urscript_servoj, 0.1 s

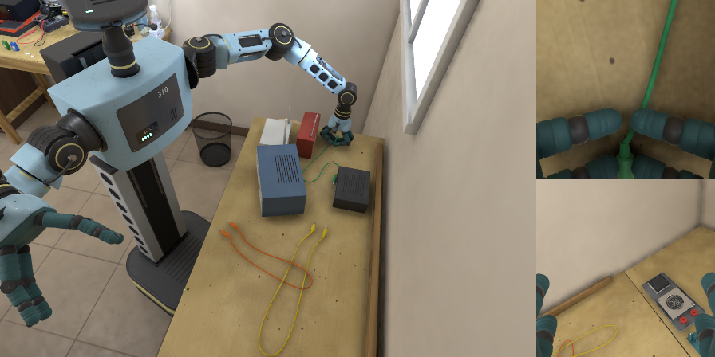R joints 9 74 49 127 -101 89 -49, 429 -401 499, 90 2 -44, -11 -96 -27, 112, tips 19 -66 131, 19 66 131, -19 66 131, -19 -66 131. L joints 85 71 -121 62 118 -59 -12, 435 540 -4, 2 -16 -99, -99 -13 0, 5, tips 19 11 109, 19 -11 109, -19 -12 109, -19 12 109. Torso joints 704. Base. Camera 753 -423 946, -35 54 -77, 83 56 2
servoj([0.1501, 1.2854, 0.8577, 2.2237, -1.7602, 1.5553, -0.8471]) # right
rq_move(0) # right
set_thumb([0.019, -0.066, 0.131]) # right
set_index([0.019, 0.066, 0.131]) # right
set_middle([-0.019, 0.066, 0.131]) # right
set_ring([-0.019, -0.066, 0.131]) # right
servoj([1.4780, 1.2396, -2.1095, 1.0760, 2.0627, -1.0347, -0.2088]) # left
rq_move(243) # left
set_thumb([0.019, 0.011, 0.109]) # left
set_index([0.019, -0.011, 0.109]) # left
set_middle([-0.019, -0.012, 0.109]) # left
set_ring([-0.019, 0.012, 0.109]) # left
set_torso([0.704])
set_base([0.000, 0.000, 0.0000])

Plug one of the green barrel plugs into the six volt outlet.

servoj([0.1499, 1.2881, 0.8557, 2.2227, -1.7600, 1.5531, -0.8457]) # right
servoj([1.4803, 1.2397, -2.1087, 1.0769, 2.0628, -1.0386, -0.2080]) # left
rq_move(242) # left
set_middle([-0.019, -0.011, 0.110]) # left
set_ring([-0.019, 0.011, 0.110]) # left
